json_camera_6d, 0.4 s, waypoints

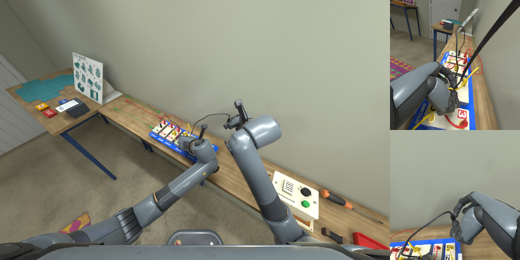R 140 -27 553, -55 12 83, 75 -37 55, 0, tips 17 36 107, 25 57 109, 6 45 64, -14 43 57. L -28 48 704, 21 -5 98, 98 2 -21, 0, tips 16 -35 106, 24 -50 107, 6 -45 64, -13 -42 57. Base. Head 0 48. Camera 622, 0 -67 -74
{"right": {"position": [0.140, -0.027, 0.553], "rotation": [-0.370, -0.922, -0.110, 0.752, -0.367, 0.548], "gripper": 0.000, "thumb": [0.017, 0.036, 0.107], "index": [0.025, 0.057, 0.109], "middle": [0.006, 0.045, 0.064], "ring": [-0.014, 0.043, 0.057]}, "left": {"position": [-0.028, 0.048, 0.704], "rotation": [0.009, -0.999, -0.051, 0.977, 0.020, -0.214], "gripper": 0.000, "thumb": [0.016, -0.035, 0.106], "index": [0.024, -0.050, 0.107], "middle": [0.006, -0.045, 0.064], "ring": [-0.013, -0.042, 0.057]}, "base": [0.000, 0.000, 0.000], "head": [-0.001, 0.836]}

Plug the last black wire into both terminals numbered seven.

{"right": {"position": [0.140, -0.028, 0.555], "rotation": [-0.370, -0.923, -0.108, 0.752, -0.366, 0.549], "gripper": 0.000, "thumb": [0.020, 0.047, 0.102], "index": [0.024, 0.044, 0.101], "middle": [0.006, 0.045, 0.064], "ring": [-0.013, 0.042, 0.056]}, "left": {"position": [-0.029, 0.059, 0.720], "rotation": [0.013, -0.999, -0.039, 0.978, 0.021, -0.207], "gripper": 0.000, "thumb": [0.019, -0.047, 0.102], "index": [0.023, -0.041, 0.102], "middle": [0.006, -0.045, 0.063], "ring": [-0.013, -0.041, 0.057]}, "base": [0.000, 0.000, 0.000], "head": [-0.002, 0.836]}
